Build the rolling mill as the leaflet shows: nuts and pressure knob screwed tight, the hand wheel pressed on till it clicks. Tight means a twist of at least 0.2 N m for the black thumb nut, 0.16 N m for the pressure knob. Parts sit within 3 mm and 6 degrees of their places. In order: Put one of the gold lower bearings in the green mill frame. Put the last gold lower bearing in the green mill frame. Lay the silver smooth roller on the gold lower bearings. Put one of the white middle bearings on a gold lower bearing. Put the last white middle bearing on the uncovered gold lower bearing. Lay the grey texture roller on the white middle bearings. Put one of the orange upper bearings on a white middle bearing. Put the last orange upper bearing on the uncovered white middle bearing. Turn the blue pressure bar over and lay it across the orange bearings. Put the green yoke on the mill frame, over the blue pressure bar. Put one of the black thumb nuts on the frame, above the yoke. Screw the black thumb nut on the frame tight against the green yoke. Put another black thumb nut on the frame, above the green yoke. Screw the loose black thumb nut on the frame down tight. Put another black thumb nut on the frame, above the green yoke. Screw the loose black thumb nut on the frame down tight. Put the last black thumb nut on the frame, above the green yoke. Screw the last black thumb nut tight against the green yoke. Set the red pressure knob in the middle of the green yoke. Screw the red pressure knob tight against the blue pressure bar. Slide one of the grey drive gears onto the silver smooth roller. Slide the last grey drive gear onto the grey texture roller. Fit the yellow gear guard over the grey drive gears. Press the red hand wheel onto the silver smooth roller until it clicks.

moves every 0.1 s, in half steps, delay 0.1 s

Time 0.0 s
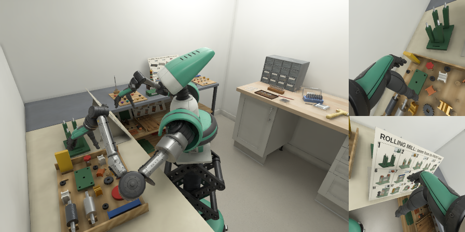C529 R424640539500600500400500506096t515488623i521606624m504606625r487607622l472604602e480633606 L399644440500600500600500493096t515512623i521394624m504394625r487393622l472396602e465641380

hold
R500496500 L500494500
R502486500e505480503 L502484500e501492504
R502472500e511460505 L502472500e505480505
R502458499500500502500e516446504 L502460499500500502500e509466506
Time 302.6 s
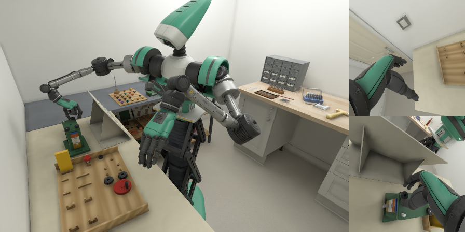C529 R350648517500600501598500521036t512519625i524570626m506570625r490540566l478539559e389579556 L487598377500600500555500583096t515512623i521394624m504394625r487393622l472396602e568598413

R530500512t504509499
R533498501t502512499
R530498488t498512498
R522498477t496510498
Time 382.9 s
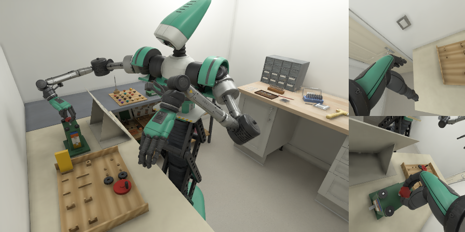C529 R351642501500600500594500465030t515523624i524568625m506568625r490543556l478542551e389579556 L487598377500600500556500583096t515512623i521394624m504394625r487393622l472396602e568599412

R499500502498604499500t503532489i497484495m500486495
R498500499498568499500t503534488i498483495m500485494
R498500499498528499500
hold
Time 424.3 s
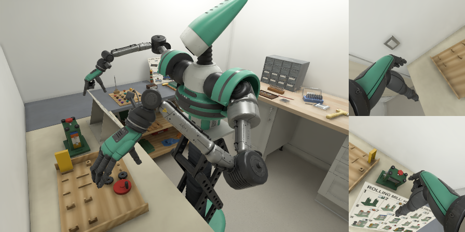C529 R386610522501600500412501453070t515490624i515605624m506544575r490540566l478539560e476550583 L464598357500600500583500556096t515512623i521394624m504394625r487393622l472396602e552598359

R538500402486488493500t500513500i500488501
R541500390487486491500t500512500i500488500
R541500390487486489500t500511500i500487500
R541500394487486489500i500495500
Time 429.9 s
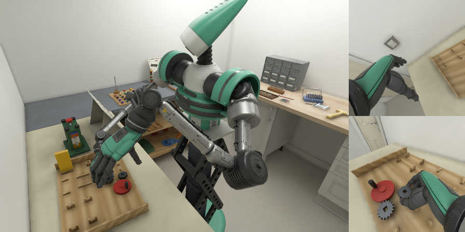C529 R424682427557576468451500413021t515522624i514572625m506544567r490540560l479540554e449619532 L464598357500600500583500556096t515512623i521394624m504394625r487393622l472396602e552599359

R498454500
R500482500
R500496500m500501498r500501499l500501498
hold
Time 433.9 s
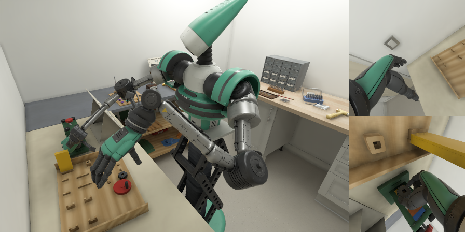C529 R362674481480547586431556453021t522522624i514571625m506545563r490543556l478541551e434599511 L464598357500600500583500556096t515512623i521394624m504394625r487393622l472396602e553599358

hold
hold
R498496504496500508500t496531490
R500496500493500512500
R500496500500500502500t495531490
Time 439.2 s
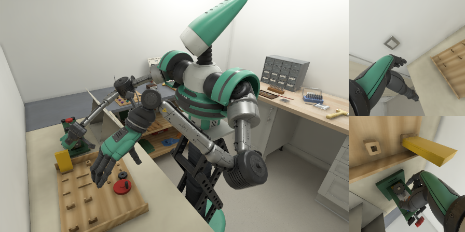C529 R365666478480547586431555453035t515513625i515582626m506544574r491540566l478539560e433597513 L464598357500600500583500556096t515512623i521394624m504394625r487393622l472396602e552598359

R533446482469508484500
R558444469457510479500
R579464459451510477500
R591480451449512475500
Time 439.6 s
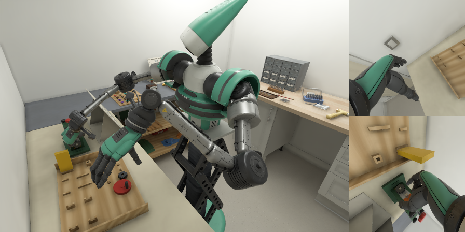C529 R374659472490567573434551444035t515513625i515582626m506544574r491540566l478539560e431592522 L464598357500600500583500556096t515512623i521394624m504394625r487393622l472396602e552599358

R595488450449514475500
R593494450451514475500
R591496451453512475500e513502549
R591498451453510477500
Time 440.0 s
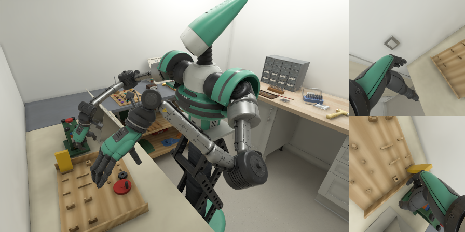C529 R394657461509588546437541434035t515513625i515582626m506544574r491540566l478539560e433593533 L464598357500600500583500556096t515512623i521394624m504394625r487393622l472396602e552599358

R591498453451512477500
R591498453451512477500
R591500453451512477500
R595504452449512477500
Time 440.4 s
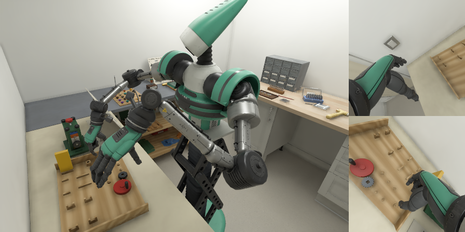C529 R414657450526596513437527427035t515512625i515582626m506544574r491540566l478539560e437594543 L464598357500600500583500556096t515512623i521394624m504394625r487393622l472396602e552599358

R595510452447512477500
R585522457449512479500
R568536466451512479500
R549560479453510481500
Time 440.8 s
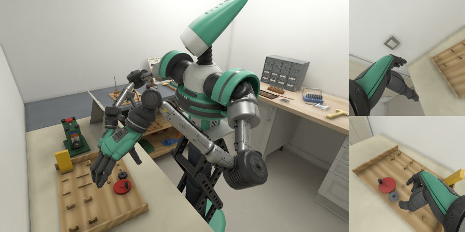C529 R433660439540589477434511426035t515512625i515582626m506544574r491540566l478539560e442598551 L464598357500600500583500556096t515512623i521394624m504394625r487393622l472396602e552599358

R533576488457508481500e524530507
R518556495473506488500e512520501
R504522498
hold
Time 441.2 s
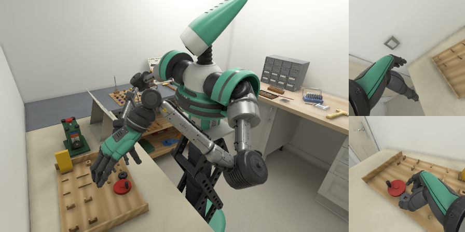C529 R439670436547576455431500428035t515512625i515582626m506544574r491540566l478539560e447603553 L464598357500600500583500556096t515512623i521394624m504394625r487393622l472396602e553598358

R500500500
hold
hold
R502516500500502500500
R502534500
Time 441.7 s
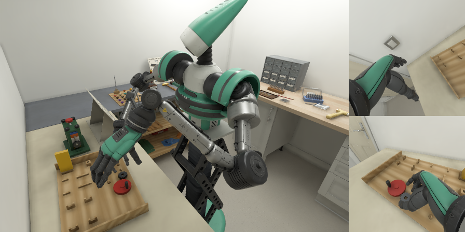C529 R439671436547576455431500428035t515512625i515582626m506544574r491540566l478539560e447603553 L464598357500600500583500556096t515512623i521394624m504394625r487393622l472396602e552599358

R502546500500502500500
R500546500
R500540500
R500530502
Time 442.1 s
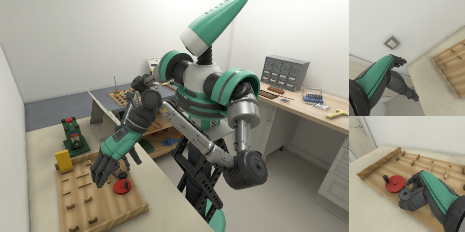C529 R440680436547575454430500429035t515512625i515582626m506544574r491540566l478539560e448607551 L464598357500600500583500556096t515512623i521394624m504394625r487393622l472396602e552599358

R500516500
hold
hold
hold
Rt500507500i500496500
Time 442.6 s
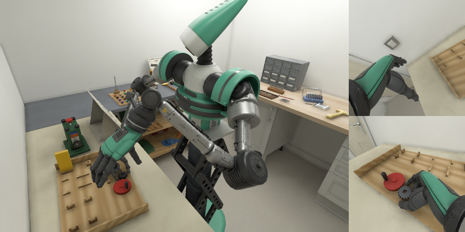C529 R440683436547576454430500429035t515512625i515582626m506544574r491540566l478539560e448609549 L464598357500600500583500556096t515512623i521394624m504394625r487393622l472396602e552599358

hold
Ri500495500
Rt500504500i500494500
Rt500504500i500494500
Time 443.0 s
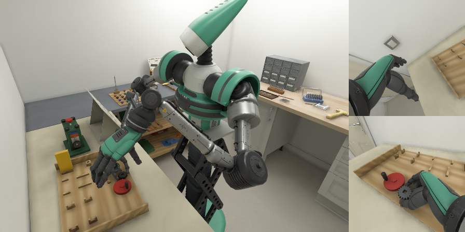C529 R440683436547576454430500429027t515519625i515577626m506544574r491540566l478539560e448609549 L464598357500600500583500556096t515512623i521394624m504394625r487393622l472396602e552599358

Rt500500499i500493500
Rt500501499i500496499
Rt501510498i501488497m500500499r500501499l500500499
Rt501520496i502481495m500500497r500500497l501500497
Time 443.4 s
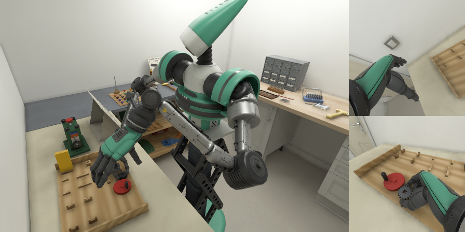C529 R440683436547576454430500429024t515519624i515573626m506544574r491540566l478539560e448609549 L464598357500600500583500556096t515512623i521394624m504394625r487393622l472396602e552599358

Rt502526494i503476493
Rm500500497r500500497l501501497
Ri503476493m500500497r500500497l500500498
R500494500m500500497l500500498
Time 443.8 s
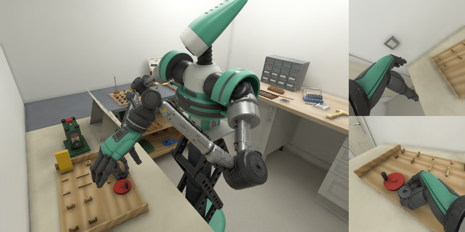C529 R440683436547576454430500429022t515521624i516572625m506544570r491540562l479540556e448609549 L464598357500600500583500556096t515512623i521394624m504394625r487393622l472396602e552599358

R500486500m500500497r499500497l500500498
R500468500
R500446500m500500497r500501497l500501498
R500446500
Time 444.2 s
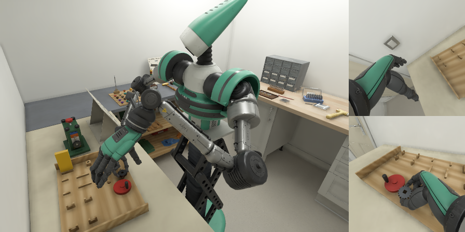C529 R439679436547576454430500429022t515521624i516571625m506544567r490540559l479540554e448608551 L464598357500600500583500556096t515512623i521394624m504394625r487393622l472396602e552599358

R500468500t503525493m500500497l500501498
Rm500501498r499501499
hold
hold
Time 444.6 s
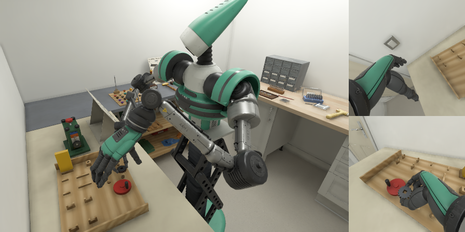C529 R439673436547576454430500429022t515521624i516572625m506545564r490541557l478541552e448605553 L464598357500600500583500556096t515512623i521394624m504394625r487393622l472396602e552599358

Rm500500499r500502499l500501499
hold
R483492511510500507500
R448478529529498520500
R419468543542498529500
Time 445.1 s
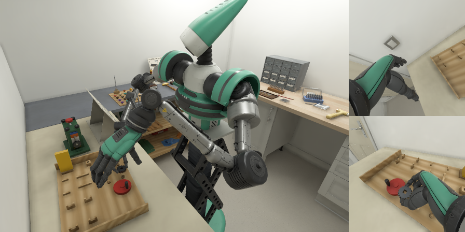C529 R438673437546577456430501429022t515521624i516572625m506545563r490543556l478542551e448605553 L464598357500600500583500556096t515512623i521394624m504394625r487393622l472396602e552599358

R411464547546498531500
R409464549550500533500
R407464550554498535500
R405466552554498535500
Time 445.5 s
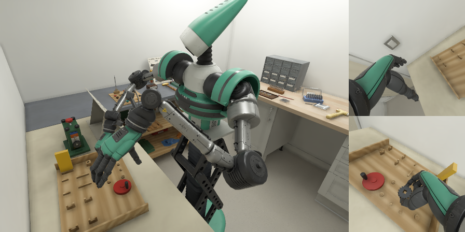C529 R420667447527595484430508429022t515521624i516572625m506545563r490543556l478542551e444599553 L464598357500600500583500556096t515512623i521394624m504394625r487393622l472396602e552599358

R407468550552498533500e474482466
R409468551554498533500e474484462
R407468550554498533500e476490458
R405470550554498533500e479494455
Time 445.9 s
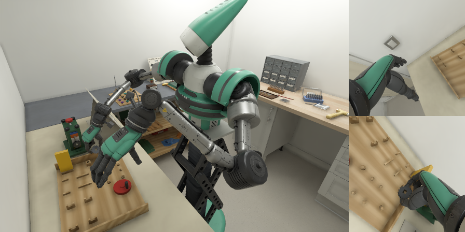C529 R399661459502598521428516433022t515521624i516572625m506545563r490543556l478542551e439595547 L464598357500600500583500556096t515512623i521394624m504394625r487393622l472396602e552599358

R407472550554498533500e481494455
R409474549554498533500
R415478547550498531500
R427492540543498525500
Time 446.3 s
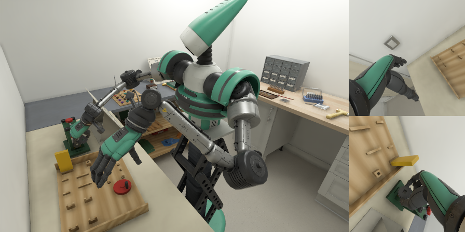C529 R378655471480581556423523440022t515521624i516572625m506545563r490543556l478542551e435594538 L464598357500600500583500556096t515512623i521394624m504394625r487393622l472396602e552598359

R448516531531498518500
R469540520517498511500
R485558511508498506500
R496552506
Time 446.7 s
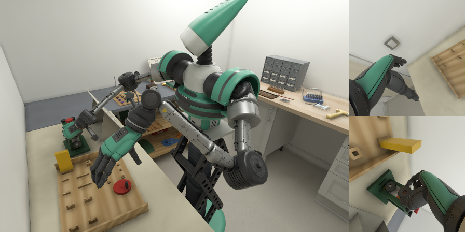C529 R366657478470563572421525445022t515521624i516572625m506545563r490543556l478542551e434596531 L464598357500600500583500556096t515512623i521394624m504394625r487393622l472396602e553598359

R500528504
hold
R502500500
hold
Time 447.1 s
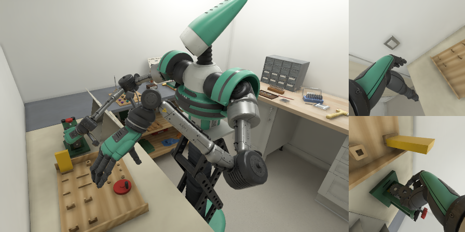C529 R365664479469562572421525444022t515521624i516572625m506545563r490543556l478542551e435598530 L464598357500600500583500556096t515512623i521394624m504394625r487393622l472396602e553598358

hold
hold
R498498504
R495498510502498498500
R493498512
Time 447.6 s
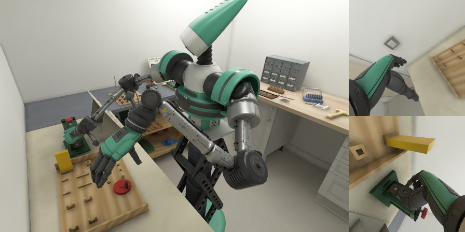C529 R365664479469562572421525444022t515521624i516572625m506545563r490543556l478542551e435598530 L464598357500600500583500556096t515512623i521394624m504394625r487393622l472396602e553598358

R493498512
R493498510t503524494
R496498508
R498498504
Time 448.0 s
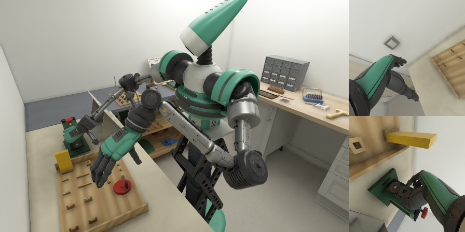C529 R364664481468562572421526444022t516521624i516572625m506545563r490543556l478542551e435598531 L464598357500600500583500556096t515512623i521394624m504394625r487393622l472396602e552598359

hold
hold
R496498508
R491498511
R493498510
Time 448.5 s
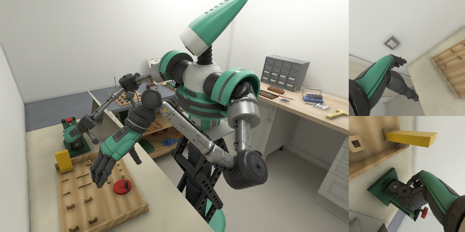C529 R363664482468562572421526444022t516521624i516572625m506545563r490543556l478542551e435598532 L464598357500600500583500556096t515512623i521394624m504394625r487393622l472396602e553598358

R498500504
hold
hold
Rt501519495i501481495
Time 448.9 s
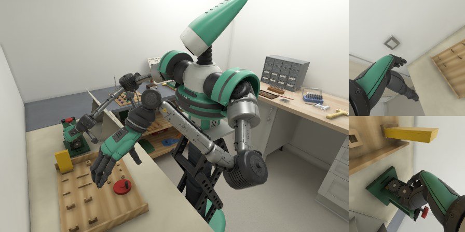C529 R362664483468562572421526444022t517521624i516572625m506545563r490543556l478542551e435598532 L464598357500600500583500556096t515512623i521394624m504394625r487393622l472396602e553598359

Rt500506499i500494499
Rt500499500i500501500
Rt500499500i501501500
Rt500498500i501501500
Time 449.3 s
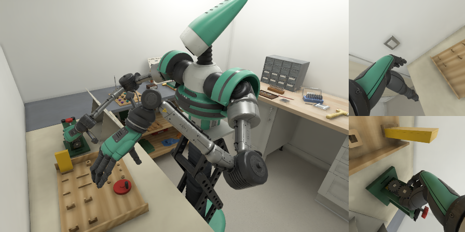C529 R362664483468562572421526444024t517520624i515573626m506545563r490543556l478542551e435598532 L464598357500600500583500556096t515512623i521394624m504394625r487393622l472396602e553598358

Rt500498500i501502500
Rt499494500i500505500m500500502r500499501l500499501
Rt499493500i500508500m500499506r500499502l501497503
Rt499495500i499505500m500498507r500498506l501497504
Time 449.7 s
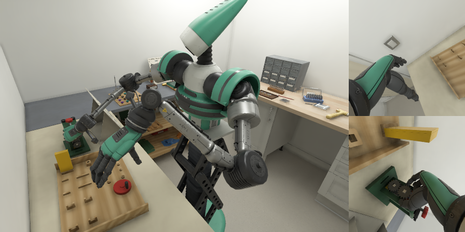C529 R362664484468561572421526444031t516516624i516577626m506545564r490542556l478542551e435598532 L464598357500600500583500556096t515512623i521394624m504394625r487393622l472396602e552598359

Rt499498500m500499507r500499504l501499505
R502498498m500500505r500499507l500500504
R504492494m500501504l500500502
R509484487r500499503l500500502
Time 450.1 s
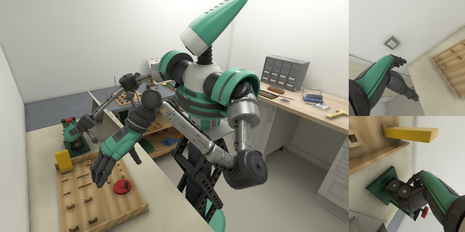C529 R362664483468561572421526444035t515512624i515581626m506543572r490541563l478539557e435598532 L464598357500600500583500556096t515512623i521394624m504394625r487393622l472396602e552598359

R518468475r500500501e492486494
R526458466r500500501l501500502
R520466475
R509486489
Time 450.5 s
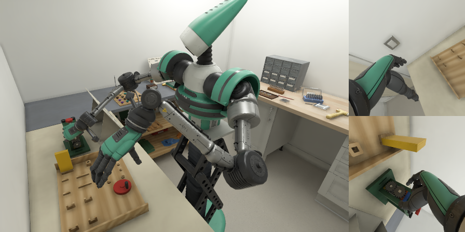C529 R366657478468562572421525444036t515512624i515581626m506544574r490540566l479539559e434595531 L464598357500600500583500556096t515512623i521394624m504394625r487393622l472396602e552598359

hold
hold
hold
hold
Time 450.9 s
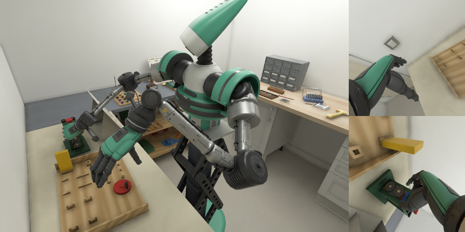C529 R366656477468561572421526444036t515512624i515581626m506544574r490540566l479539559e434595531 L464598357500600500583500556096t515512623i521394624m504394625r487393622l472396602e552598359

Rt500503500i500497500
Rt500508500i500492500
Rt500512500i500488500
Rt500511500i500488500
Rt499510500i500487500
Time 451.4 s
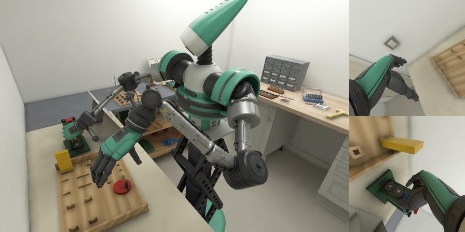C529 R366656477468561572421526444025t515519625i515574626m506544574r490540566l479539559e434595531 L464598357500600500583500556096t515512623i521394624m504394625r487393622l472396602e552598359

Rt500510500i500494500
Rt500504500i500494500
Rt500504500
Rt500502499i500496499
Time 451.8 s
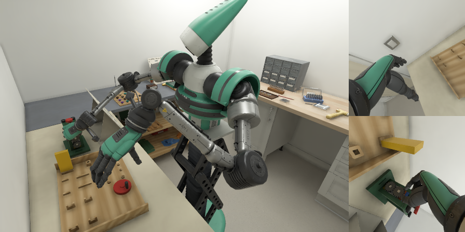C529 R366656477468561572421526444008t515531625i515563626m506544574r490540566l479539559e434595531 L464598357500600500583500556096t515512623i521394624m504394625r487393622l472396602e552599359

Rt501511497i502489496m500500499r500500498l500500499
R500502502t500502499i500498499m500500501r500500499l500500501
R500510502498500504500t500506498i501494498m500500499r500500499l500500499
R502520502494500508500t501510497i502491497m500500497r500500497l500500497
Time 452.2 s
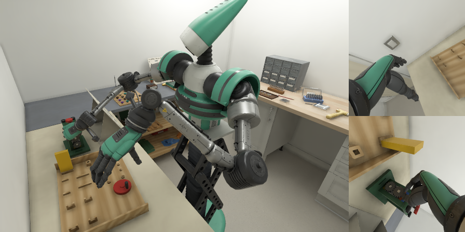C529 R366656477468561572421526444000t516537623i517554623m506544574r490540565l479539559e434595531 L464598357500600500583500556096t515512623i521394624m504394625r487393622l472396602e552598359

R502526500493500510500t501514495i502487495l501500497
R502528502493498510500t501510496m500500497r500500497l501501497
R502528502493498510500t499493503i498509503m500500502r500500502l500500502
R500526502493498510500r500500502
